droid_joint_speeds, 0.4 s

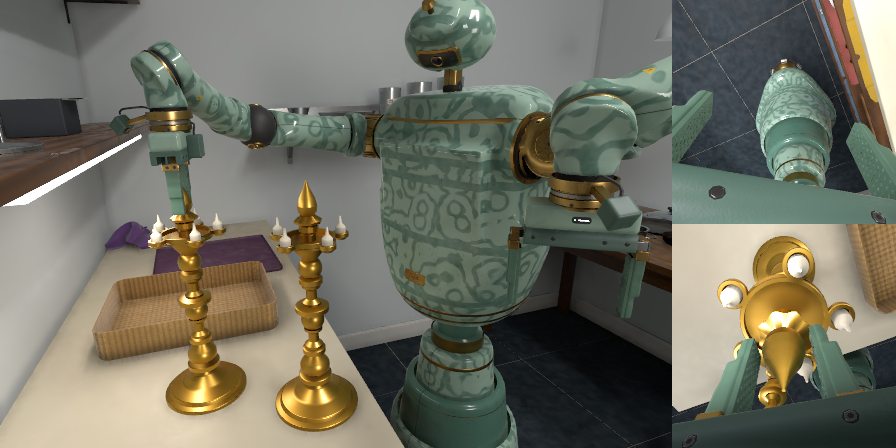R joints 101 13 -70 57 140 -144 -53, 581 -118 365, 0 0 -100, -45 -89 0, 41. L joints 25 124 -21 144 134 -78 94, 257 365 284, -1 -1 -100, 57 -82 0, 110. Torso joints 356. Base. Camera 741 592 523, -53 -80 -28, -83 56 -3

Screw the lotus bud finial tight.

[-0.02, -0.01, 0.04, 0.00, -0.01, -0.05, -2.02, 0.62, 0.00, 0.00, 0.00, 0.00, 0.00, 0.00, 0.00, 0.00, 0.000, 0.000, 0.000, 0.000]
